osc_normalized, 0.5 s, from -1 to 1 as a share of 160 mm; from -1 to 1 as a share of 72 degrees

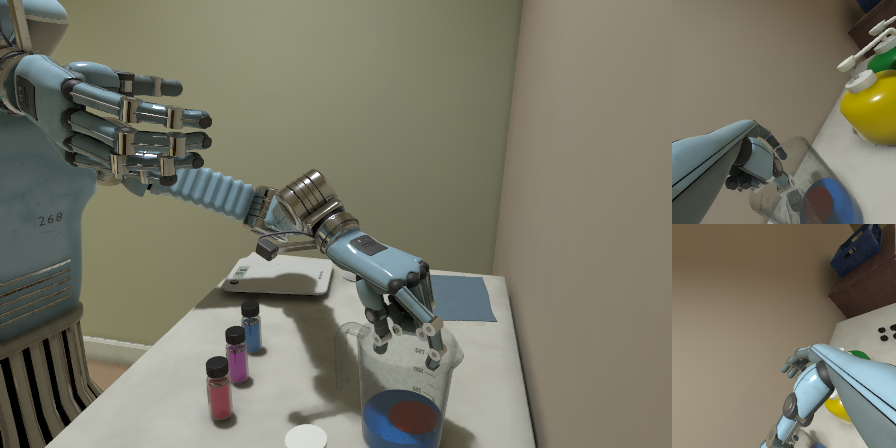R 528 -35 1176, 56 82 -10, 80 -57 -20, 108, tips 16 23 126, 25 155 127, 7 155 127, -11 156 122, -28 156 103. L 706 124 880, 21 -1 -98, -93 31 -21, 35, tips 17 -48 128, 17 -130 128, 7 -69 76, -9 -61 67, -22 -62 58. Camera 897 -382 1224, -47 82 -32, 87 50 0

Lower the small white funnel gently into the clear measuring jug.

[0.000, 0.000, 0.000, 0.000, 0.000, 0.000, -1.00, 0.000, 0.000, 0.000, 0.000, 0.000, 0.000, 0.000, 0.000, 0.000, 0.000, 0.000, 0.000, 0.000, 0.000, 0.000, -0.052, 0.024, 0.298, 0.000, 0.000, 0.000, 0.34, 0.000, 0.000, 0.000, 0.000, 0.000, 0.000, -0.002, 0.001, 0.011, 0.000, -0.005, 0.009, 0.004, 0.003, 0.023]
